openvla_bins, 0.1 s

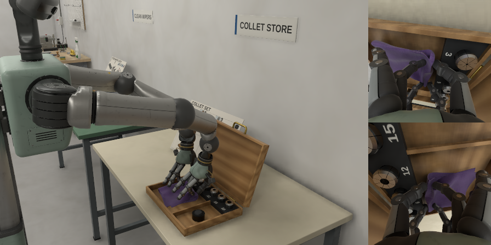R 50 288 1404, -21 89 41, -86 4 -51, 9, tips 0 -14 145, 23 93 136, 0 13 146, -23 94 136. L 8 261 1485, -3 99 13, 86 -4 50, 11, tips 0 14 145, 23 -93 137, 0 -15 146, -23 -96 135. Base. Camera 788, -1 -94 -34

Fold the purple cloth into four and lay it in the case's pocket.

129 126 128 128 128 128 46 128 128 128 128 130 126 128 128 128 128 130 127 130 126 128 128 128 128 47 128 128 128 128 128 128 128 128 128 128 127 127 128 128 128
